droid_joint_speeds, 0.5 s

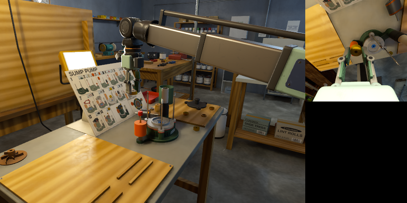R joints 9 100 171 170 0 -100 5, 830 -124 199, 1 0 -100, -25 -97 0, 31. Torso joints 666. Base. Camera 372 487 406, 49 -81 -32, -86 -52 2

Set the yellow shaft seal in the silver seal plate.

[0.19, -0.11, -0.059, -0.059, 0.00, 0.11, -0.19, 0.83, 0.000, 0.000, 0.000, 0.000]
